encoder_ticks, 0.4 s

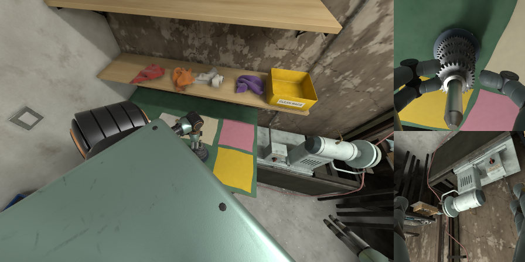R joints -27 76 141 32 -61 -31, 418 -329 1161, 57 1 -82, 0 100 1, 126, tips 0 -75 146, 12 74 147, -12 74 147. L joints -16 26 110 25 -92 -124, 339 342 959, 1 1 -100, 67 74 1, 42, tips 0 31 130, 12 -28 130, -12 -28 130. Torso joints 942. Base. Head 49 57. Camera 98 50 1690, 36 41 -84, 75 -66 0
1737,2918,3651,2408,1349,1693,126,0,-75,146,12,74,147,-12,74,147,1869,2344,3304,2329,998,642,42,0,31,130,12,-28,130,-12,-28,130,942,0,0,2048,2601,2700

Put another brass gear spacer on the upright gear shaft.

1739,2916,3650,2410,1348,1690,126,0,-75,146,12,74,147,-12,74,147,1835,2502,3302,2471,1058,822,40,0,29,130,12,-28,131,-12,-28,130,942,0,0,2048,2600,2700
